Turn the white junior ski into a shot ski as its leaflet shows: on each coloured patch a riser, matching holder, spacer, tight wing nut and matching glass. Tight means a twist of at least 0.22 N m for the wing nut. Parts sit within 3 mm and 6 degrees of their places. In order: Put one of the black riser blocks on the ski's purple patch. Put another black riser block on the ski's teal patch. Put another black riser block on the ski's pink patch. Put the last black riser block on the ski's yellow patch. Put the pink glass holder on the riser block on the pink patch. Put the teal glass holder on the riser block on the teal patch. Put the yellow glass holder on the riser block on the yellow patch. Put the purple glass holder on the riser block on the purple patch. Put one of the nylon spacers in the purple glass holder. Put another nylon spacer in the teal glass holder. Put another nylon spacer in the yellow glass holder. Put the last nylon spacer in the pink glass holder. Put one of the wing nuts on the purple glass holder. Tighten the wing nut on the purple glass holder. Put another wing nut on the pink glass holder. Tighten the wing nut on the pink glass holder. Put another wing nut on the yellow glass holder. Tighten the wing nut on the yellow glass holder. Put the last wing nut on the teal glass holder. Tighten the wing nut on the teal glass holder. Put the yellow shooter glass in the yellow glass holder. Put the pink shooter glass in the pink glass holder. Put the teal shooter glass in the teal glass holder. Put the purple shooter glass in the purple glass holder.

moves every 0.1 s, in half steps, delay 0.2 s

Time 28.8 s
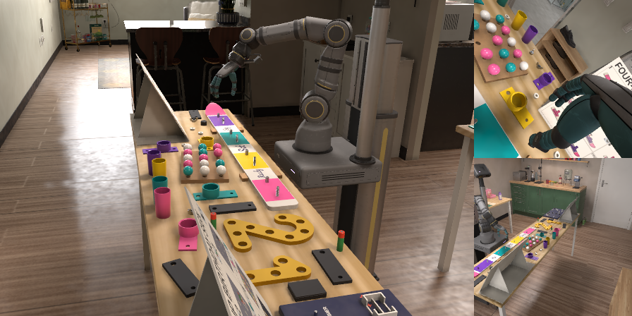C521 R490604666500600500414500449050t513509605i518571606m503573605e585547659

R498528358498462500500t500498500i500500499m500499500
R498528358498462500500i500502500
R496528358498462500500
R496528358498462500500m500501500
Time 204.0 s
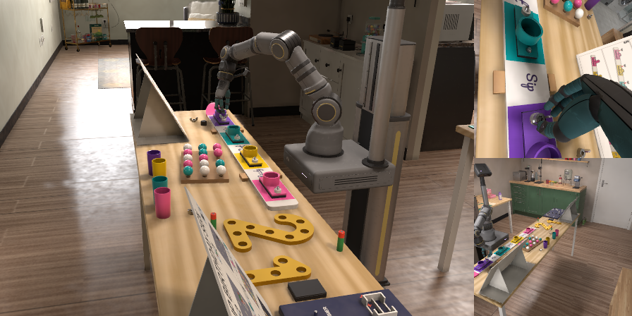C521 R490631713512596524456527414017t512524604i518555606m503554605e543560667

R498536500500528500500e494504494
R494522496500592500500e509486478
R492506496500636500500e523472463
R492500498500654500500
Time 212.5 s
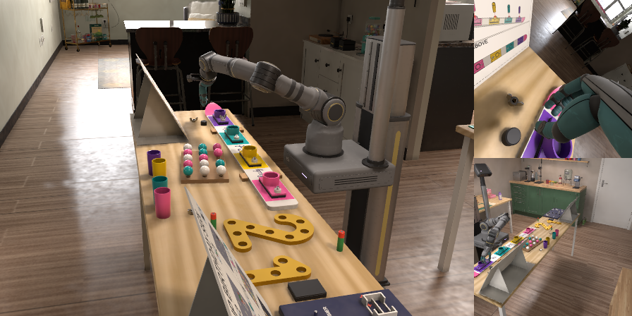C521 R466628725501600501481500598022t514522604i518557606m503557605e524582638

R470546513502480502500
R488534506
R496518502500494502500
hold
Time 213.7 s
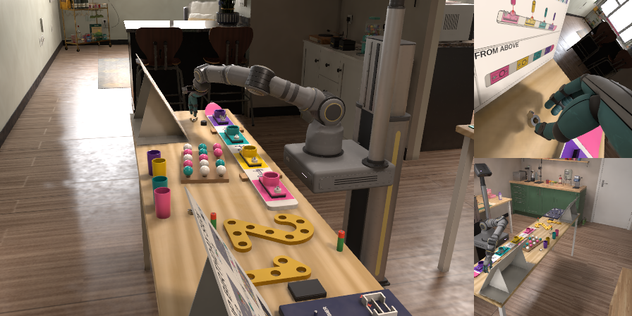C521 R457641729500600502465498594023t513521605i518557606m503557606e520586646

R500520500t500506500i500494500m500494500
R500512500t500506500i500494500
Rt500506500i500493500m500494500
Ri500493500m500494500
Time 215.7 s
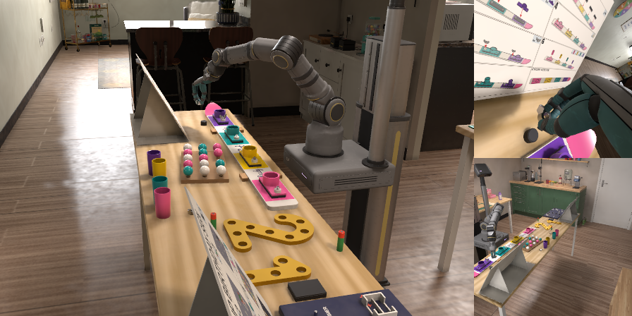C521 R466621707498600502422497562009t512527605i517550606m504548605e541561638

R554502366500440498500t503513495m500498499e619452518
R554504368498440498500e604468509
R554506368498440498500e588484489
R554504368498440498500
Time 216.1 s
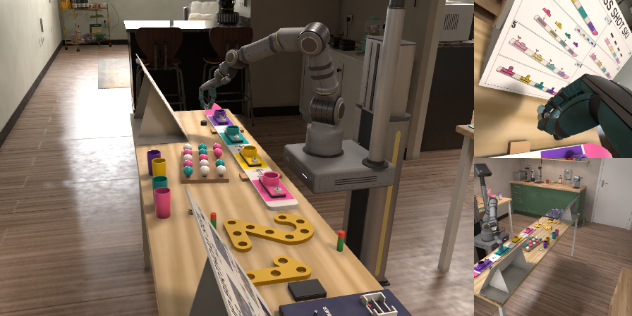C521 R475621685498600502406497533009t513528605i517550606m504548605e562550638

R556500366498440498500
R556498366498440498500
R556496364498440498500
R554496364498438500500
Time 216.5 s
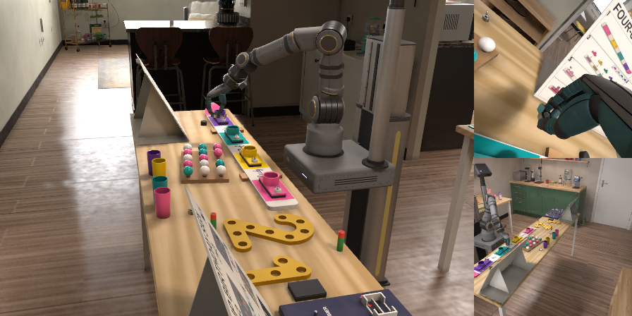C521 R483622663498600500400498500009t513528604i517551606m504548605e575549635

R554496366498438500500
R554496366498438500500t500512496i500489496e556512484
R554498366500440500500e552510492
R554496364500440500500e546506501
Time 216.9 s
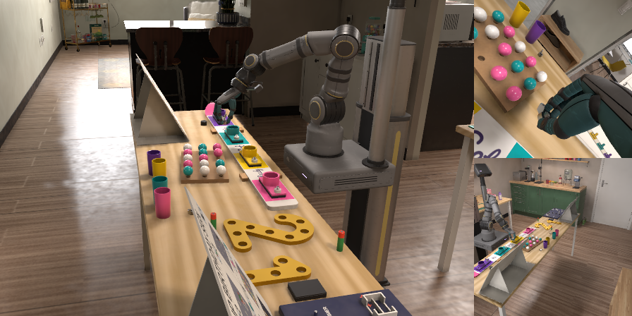C521 R492622641499600500406499466009t513528604i517551606m504548605e585551628

R554498364498440500500e538504505
R554496364498438498500e528502509
R554498364498438500500e518500513
R554496364498438500500e509496518
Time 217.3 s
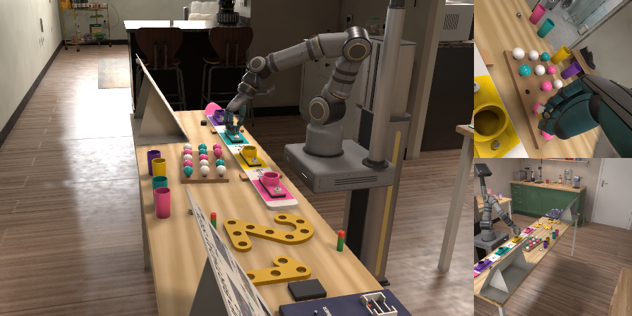C521 R501622619499600500422499437008t512528604i518550606m504548605e593552627

R556498364498438500500t503512496e497490522
R554496364498440498500
R554498366498440498500
R554498366498440498500
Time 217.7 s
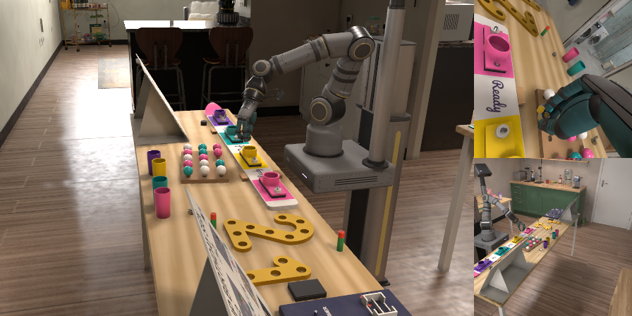C521 R510622597499600499448499414008t512528604i518550606m504548605e595552630

R554500364498440500500
R554498364498438502500
R552500364498438502500
R552506366498440502500
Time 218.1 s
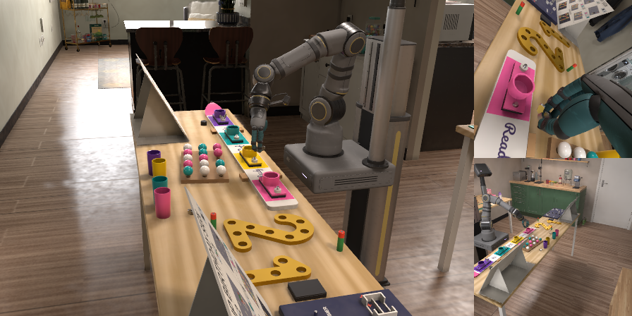C521 R519622576500600499480499402008t513528604i518550606m504548605e589549633

R550524374498442500500
R545546393498446498500
R532560421498454498500e483552410
R519564451498466498500
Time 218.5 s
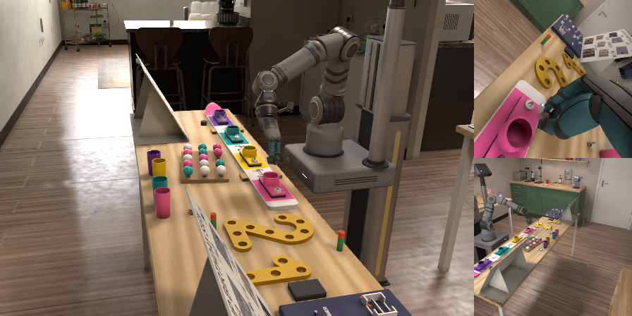C521 R527624554499600499513499401008t513528604i518550606m504548605e582552625

R507554478498480498500
R502534492
R498516500
hold
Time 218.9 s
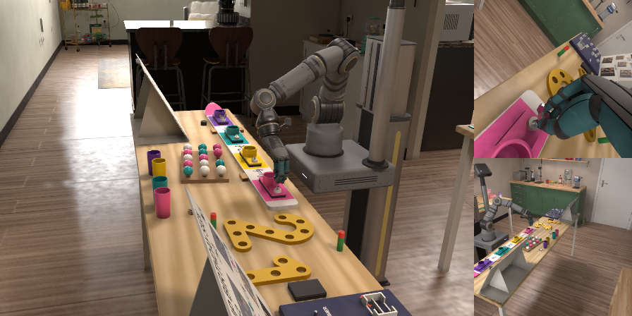C521 R530633546501600499532499405008t513528604i518550606m504548605e579559613

hold
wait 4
R498496504
hold
hold
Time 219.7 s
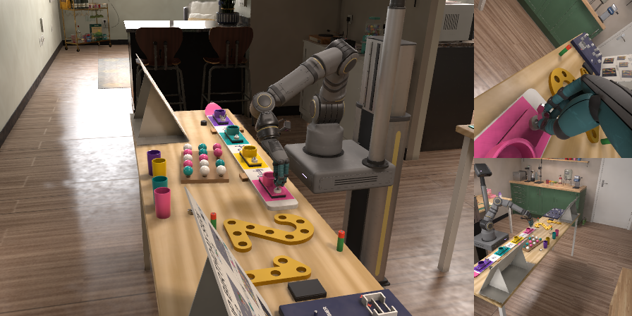C521 R530635546501600498532498405008t513528604i518550606m504548605e579560612

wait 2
R496502502498500494500
R492502504494500488500
R492504504494500488500
hold
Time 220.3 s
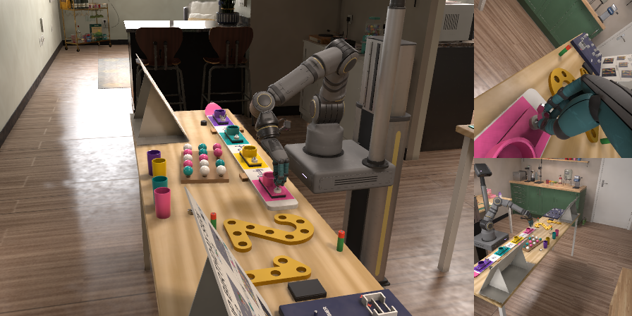C521 R530634546501600498532498405008t513528604i518550606m504548605e578560612

R498504502
R498506502
R498510502t503512497i499488496m500499500
R498508502
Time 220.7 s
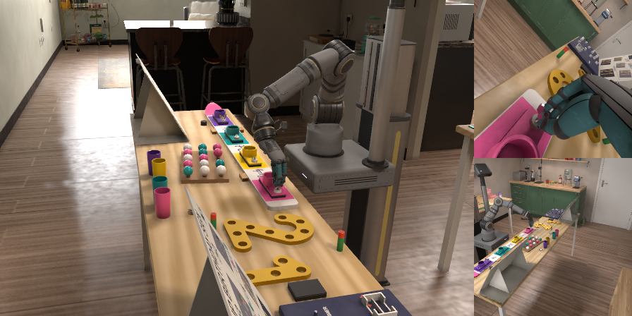C521 R530635546506600495532494405008t513528604i518550606m504548605e576561611

R498506502
hold
hold
hold
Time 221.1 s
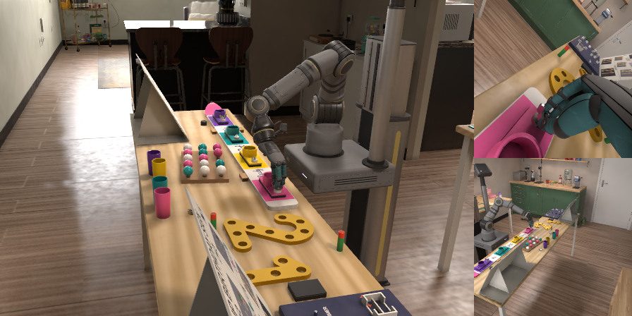C521 R529637546506600495532494405009t513528605i519550606m504548605e576561611

hold
Re492496506
Re477488521
Re461480535
Re453476543
Re451480543
Re453484539
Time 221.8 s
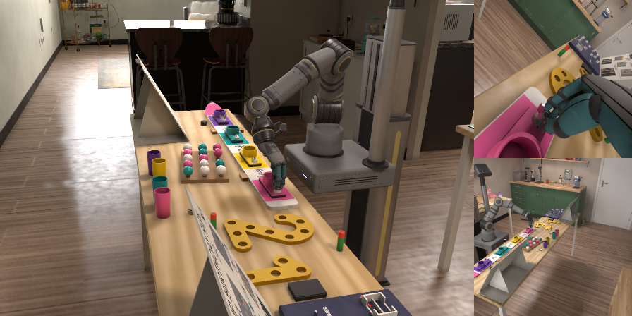C521 R529637546506600495532494405009t513528605i519551606m504548605e573560613

Re455488537
Re457492535
Re459494533
Re461496531
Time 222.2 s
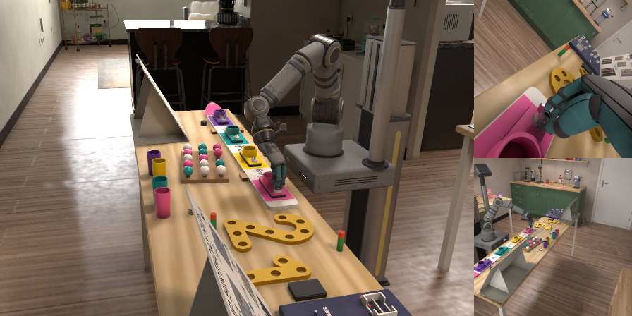C521 R529637546506600496532494405009t513528605i519551606m504548605e566556620

Re461498531
Re461502529
Re459504531
Re459506529
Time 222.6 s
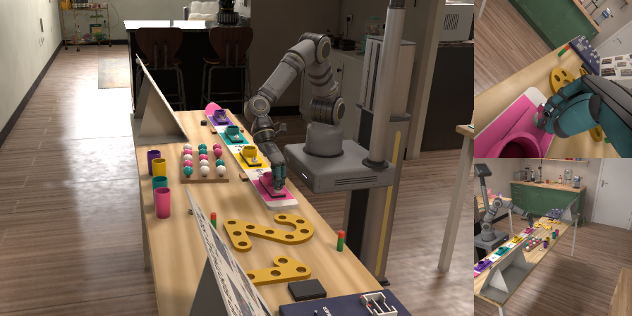C521 R529637546506600496532494405009t513528605i519551606m504548605e559556626

R500498502500514498500
R500498502500542500500
R502498504500570500500
R502500504500590500500
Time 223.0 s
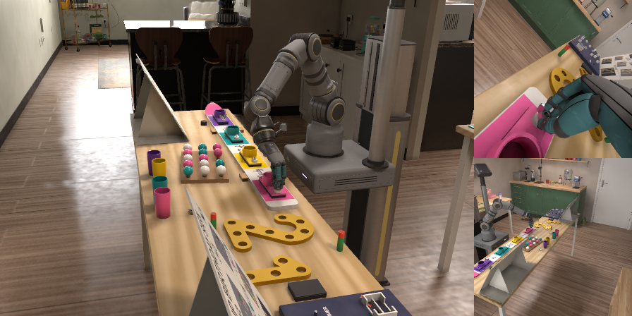C521 R529637546506600496531494405008t513528605i519551606m504548605e554556631

R500500506500598500500
R500500506500594500500t503510497i498489496m500497499
R500500504498580502500t503509497i498490496
R500500504498568500500t503510497i498489496
